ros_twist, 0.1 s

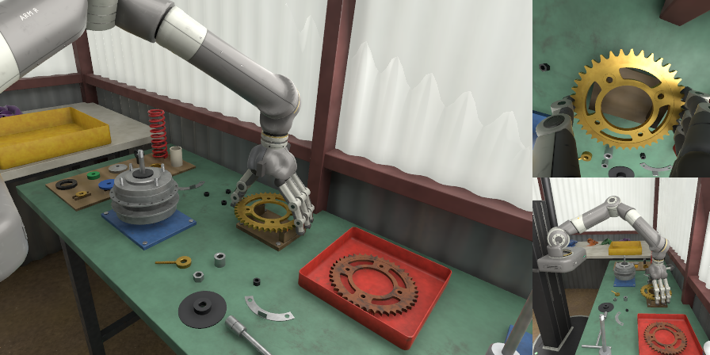R 648 -42 794, -2 4 -100, 38 -92 -4, 152, tips 0 -88 177, 30 101 171, 0 104 169, -30 101 171. Base. Camera 140 -581 1243, 61 66 -44, 75 -66 5

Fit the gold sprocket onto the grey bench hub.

twist: {linear: {x: 0.003, y: 0.001, z: 0.083}, angular: {x: 0.00, y: 0.00, z: 0.00}}
gripper: {position: 0.152}
thumb: {thumb_x: 0.000, thumb_y: 0.000, thumb_z: 0.000}
index: {index_x: 0.000, index_y: 0.000, index_z: 0.000}
middle: {middle_x: 0.000, middle_y: 0.000, middle_z: 0.000}
ring: {ring_x: 0.000, ring_y: 0.000, ring_z: 0.000}
cmd_vel: {linear: {x: 0.000, y: 0.000}, angular: {z: 0.00}}
